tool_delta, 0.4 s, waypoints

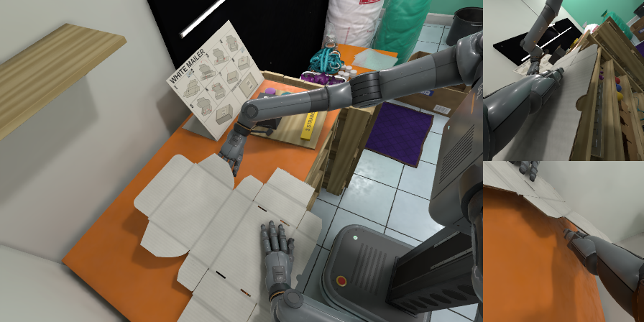R -158 763 523, -40 91 -5, -41 -23 -88, 28, tips 57 103 74, 33 143 96, 6 153 102, -22 145 97. L -10 830 203, -18 88 44, -2 44 -90, 29, tips 58 -103 74, 33 -143 96, 6 -155 99, -22 -146 95. Camera 1641, -12 81 57, 99 14 0

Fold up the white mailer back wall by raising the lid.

R499501501500500500501i500500500m500500500r500501499 L517506508488522482485t500500500i499509509m500505505r500502502
